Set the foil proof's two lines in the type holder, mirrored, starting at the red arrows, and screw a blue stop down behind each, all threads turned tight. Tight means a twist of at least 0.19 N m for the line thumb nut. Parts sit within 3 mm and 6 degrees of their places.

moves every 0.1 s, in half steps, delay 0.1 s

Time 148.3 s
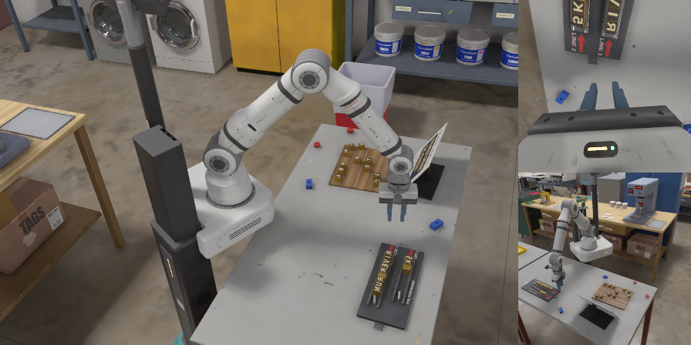C537 R588791555500600499401501516027e527662566

R498500632500474500500
R495500633500474500500
R495500633502474501500
R496500632502476501500
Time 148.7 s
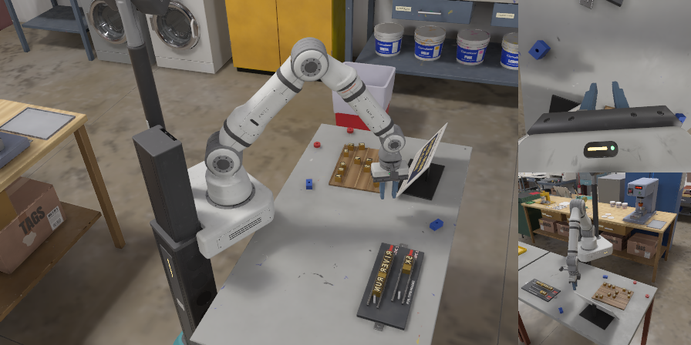C537 R588791582500600499400500497027e527660580

R498502626502476501500
R497508615500478500500
R497516596500482500500
R497524573502486501500
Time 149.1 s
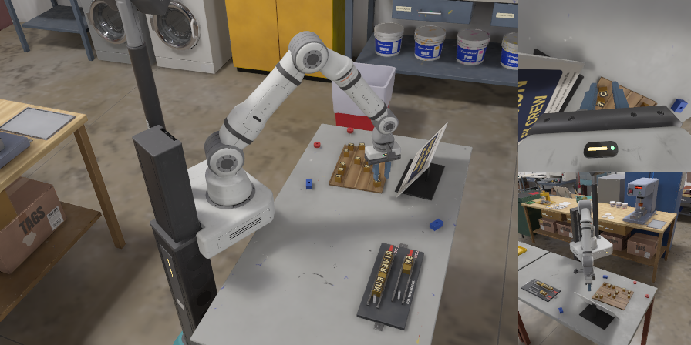C537 R587792607500600499402500481027e527662594

R499530546503492499500
R500532525503496499500
R499528510
R499522504
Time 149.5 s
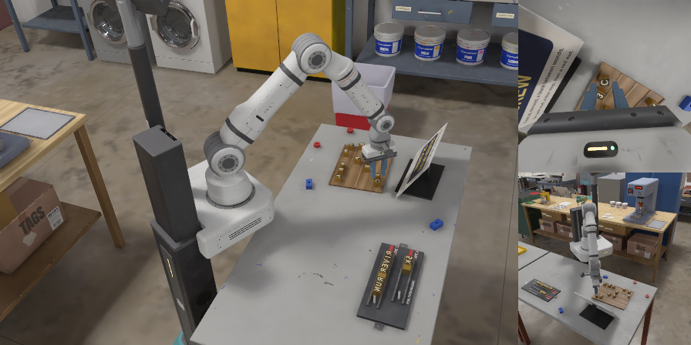C537 R587798616500600500403500476027e530666601

R500514500500500500500
hold
hold
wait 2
R500504500
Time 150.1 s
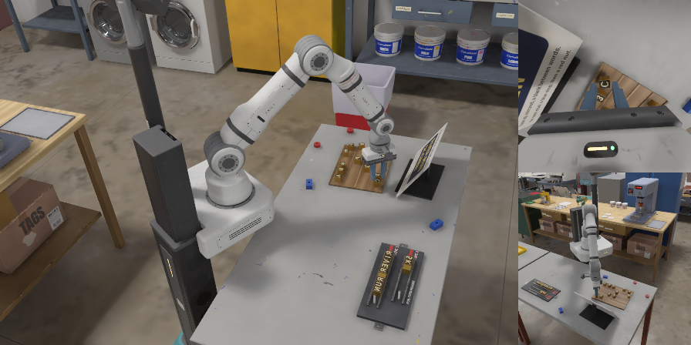C537 R587800616500600500403500476027e532668601

R500508500
R500516500
R500522500
R500524500
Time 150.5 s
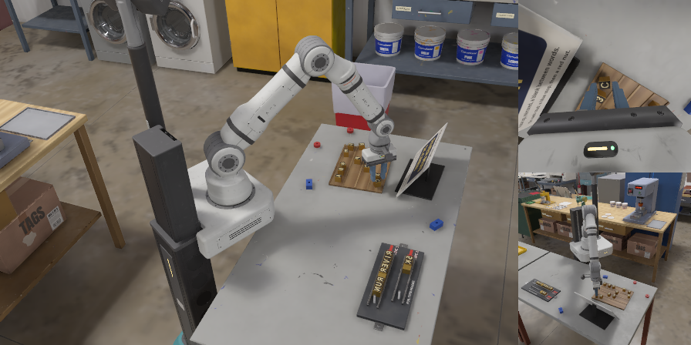C537 R587802616500600500403500476027e533669602

R500518500
R500512500
hold
hold
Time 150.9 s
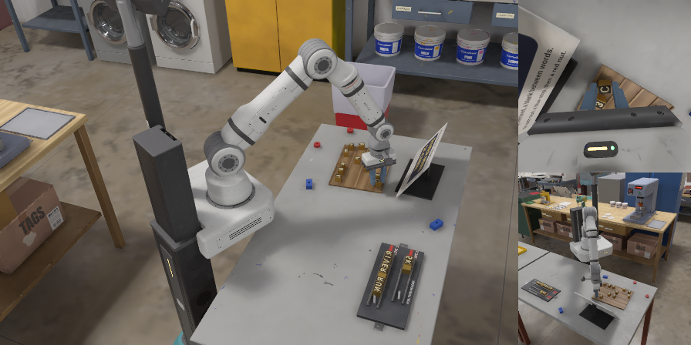C537 R587806616500600500403500476027e535671602

R500500500500498500484
hold
R500500500500500500500
hold
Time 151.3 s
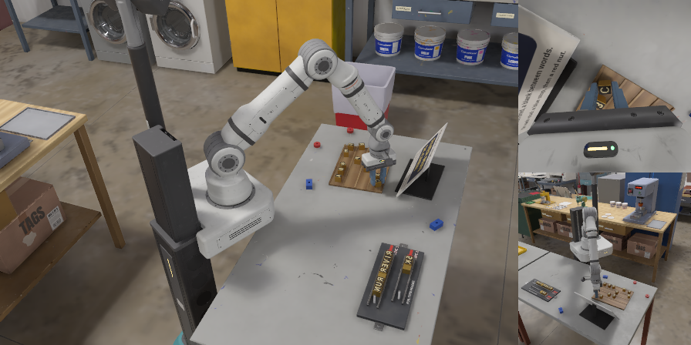C537 R587806616500600500403500475022e535672602

hold
hold
R500492500
R499480497
R498454493
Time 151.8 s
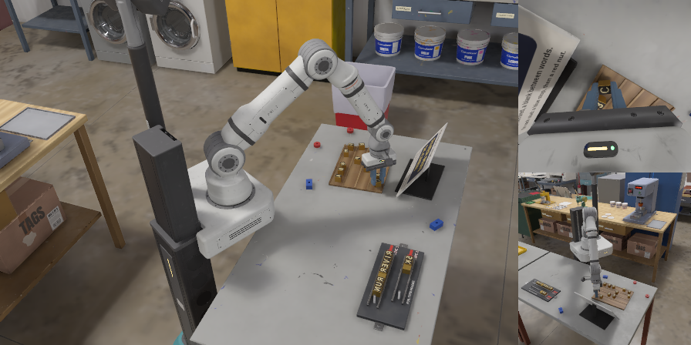C537 R587806616500600500403500475021e535671602

R499434485500502500500
R499424458500508500500
R499432426500514500500
R500452392500520500500
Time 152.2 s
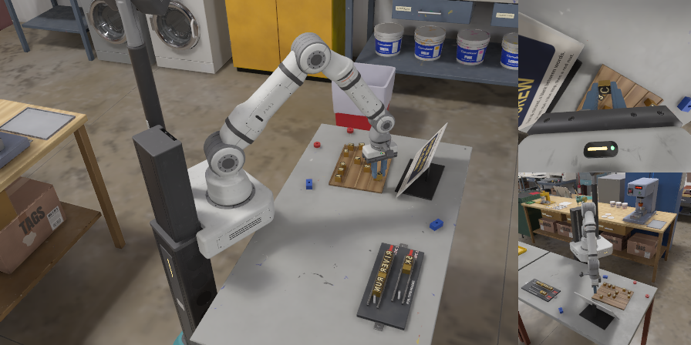C537 R587794613500600500403500477021e529664598

R500474374499522502500
R501490365499524502500
R501498363498524499500
R501500363498524499500
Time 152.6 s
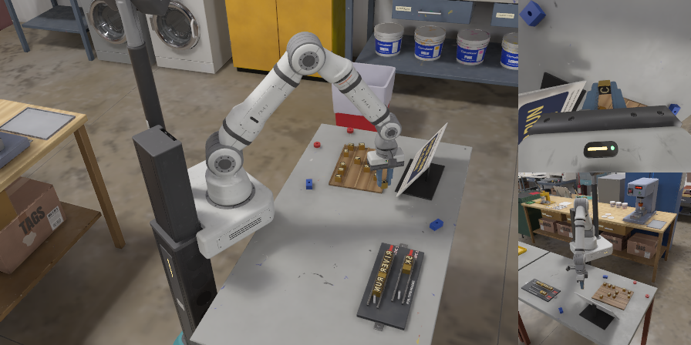C537 R587788588500600501400500492021e525659585

R500500363498526499500
R501500363500526500500
R501500363500524500500
R501498363498524499500
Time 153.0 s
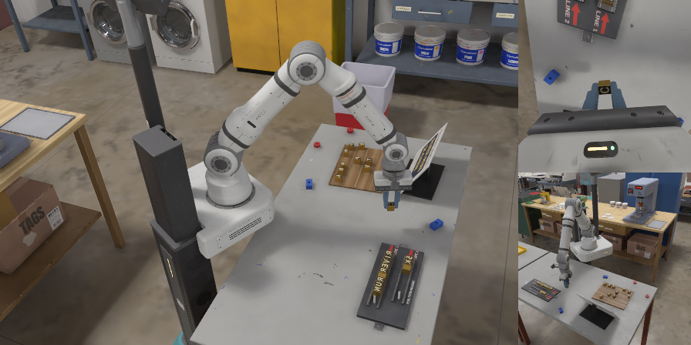C537 R587788560500600500401500511021e525659570

R500500363497524501500
R501500365497524501500
R501504370500524500500
R501510384500522500500
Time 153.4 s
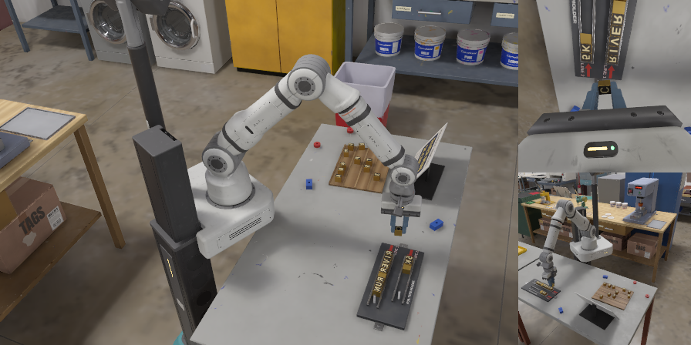C537 R587788532500600500404500527021e525663556

R499518401498518499500
R501526429498512499500
R501532452498508499500
R501536477
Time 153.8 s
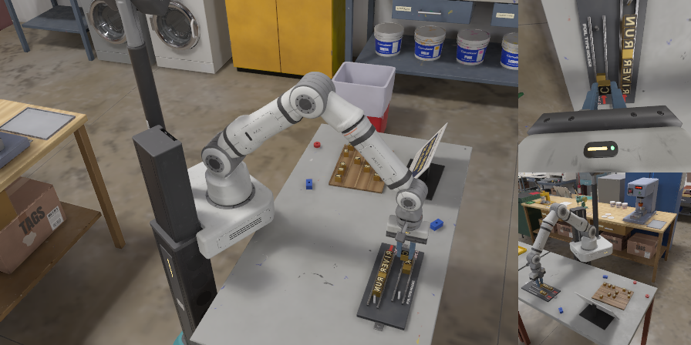C537 R587791511500600500408500540021e526669544

R501536490500502500500
R499532497
R500524500
R500516500
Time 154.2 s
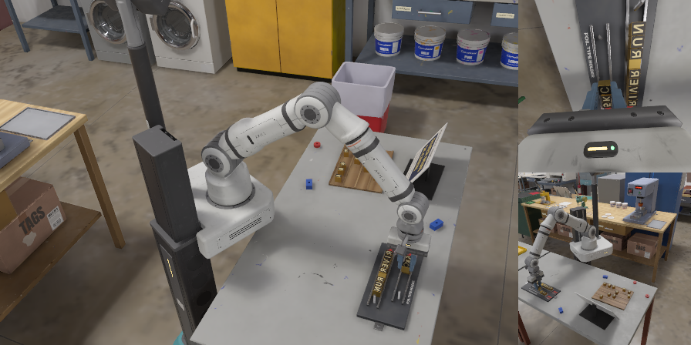C537 R587799508500600500409500542021e529674541

hold
R500502500
hold
hold
